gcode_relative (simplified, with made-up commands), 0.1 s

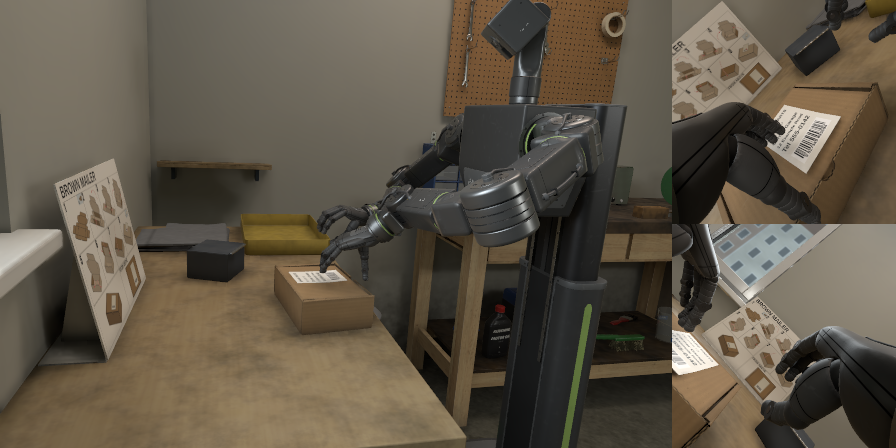R 457 -125 934, 73 18 -66, 60 30 74, 31, tips 13 18 104, 18 61 105, 3 61 105, -10 61 102, -23 63 92. L 450 30 893, 12 -14 -98, -93 33 -16, 79, tips 13 7 104, 17 -85 105, 2 -84 106, -11 -86 102, -23 -84 88. Base. Camera 700 1028 1221, -21 -95 -21, -98 21 5

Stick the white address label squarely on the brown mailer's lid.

T1 G91 G1 X6.2 Y-10.1 Z2.8 A-1.9 B1.0 C0.3 S31.4
T2 G91 G1 X9.4 Y-4.3 Z1.3 A0.5 B1.0 C3.1 S77.6
T2 M100 (thumb) 0.0 0.3 1.4
T2 M100 (middle) 0.5 -1.5 0.1
T2 M100 (ring) 0.0 1.5 0.0
